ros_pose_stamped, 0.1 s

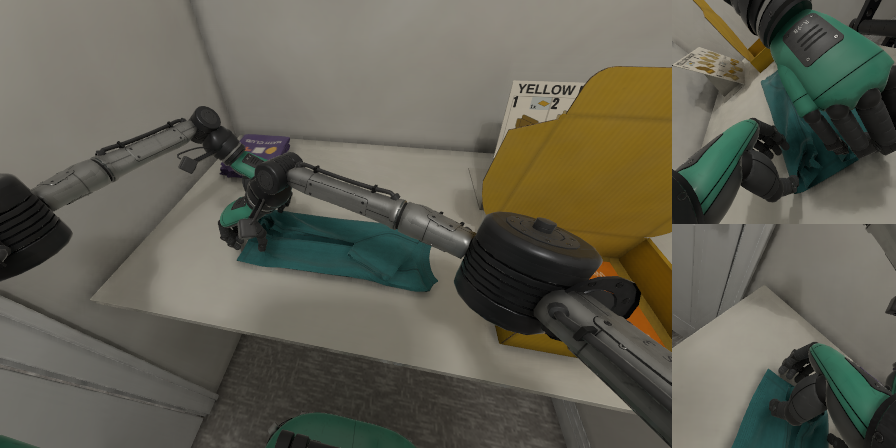R 436 281 46, 1 2 -100, 0 100 2, 39, tips 15 20 125, 21 74 125, 4 74 125, -13 75 122, -28 76 110. L 561 281 48, -1 -2 -100, 0 100 -2, 40, tips 15 -20 124, 21 -74 126, 4 -74 125, -13 -74 122, -28 -77 109. Base. Head 11 39. Camera 149 18 471, 66 15 -74, 20 -98 -3
right_pose: {position: {x: 0.4363, y: 0.2807, z: 0.0464}, orientation: {x: 0.001, y: 1.000, z: 0.008, w: 0.005}}
right_gripper: {position: 0.0392}
right_thumb: {thumb_x: 0.0147, thumb_y: 0.0200, thumb_z: 0.1245}
right_index: {index_x: 0.0214, index_y: 0.0739, index_z: 0.1254}
right_middle: {middle_x: 0.0039, middle_y: 0.0743, middle_z: 0.1251}
right_ring: {ring_x: -0.0127, ring_y: 0.0748, ring_z: 0.1216}
right_little: {little_x: -0.0277, little_y: 0.0762, little_z: 0.1096}
left_pose: {position: {x: 0.5611, y: 0.2808, z: 0.0479}, orientation: {x: 0.002, y: -1.000, z: 0.011, w: 0.003}}
left_gripper: {position: 0.0396}
left_thumb: {thumb_x: 0.0148, thumb_y: -0.0196, thumb_z: 0.1243}
left_index: {index_x: 0.0212, index_y: -0.0742, index_z: 0.1255}
left_middle: {middle_x: 0.0037, middle_y: -0.0743, middle_z: 0.1253}
left_ring: {ring_x: -0.0127, ring_y: -0.0743, ring_z: 0.1220}
left_little: {little_x: -0.0276, little_y: -0.0768, little_z: 0.1091}
base: {forward: 0.0000, left: 0.0000, turn_left: 0.000}
head: {pan: 0.200, tilt: 0.679}

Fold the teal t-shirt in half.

right_pose: {position: {x: 0.4363, y: 0.2802, z: 0.0460}, orientation: {x: 0.000, y: 1.000, z: 0.007, w: 0.003}}
right_gripper: {position: 0.0394}
right_thumb: {thumb_x: 0.0148, thumb_y: 0.0202, thumb_z: 0.1245}
right_index: {index_x: 0.0213, index_y: 0.0740, index_z: 0.1254}
right_middle: {middle_x: 0.0039, middle_y: 0.0744, middle_z: 0.1251}
right_ring: {ring_x: -0.0127, ring_y: 0.0749, ring_z: 0.1216}
right_little: {little_x: -0.0273, little_y: 0.0756, little_z: 0.1096}
left_pose: {position: {x: 0.5613, y: 0.2810, z: 0.0476}, orientation: {x: 0.002, y: -1.000, z: 0.010, w: 0.003}}
left_gripper: {position: 0.0400}
left_thumb: {thumb_x: 0.0150, thumb_y: -0.0200, thumb_z: 0.1243}
left_index: {index_x: 0.0212, index_y: -0.0740, index_z: 0.1255}
left_middle: {middle_x: 0.0038, middle_y: -0.0739, middle_z: 0.1253}
left_ring: {ring_x: -0.0127, ring_y: -0.0744, ring_z: 0.1219}
left_little: {little_x: -0.0275, little_y: -0.0770, little_z: 0.1091}
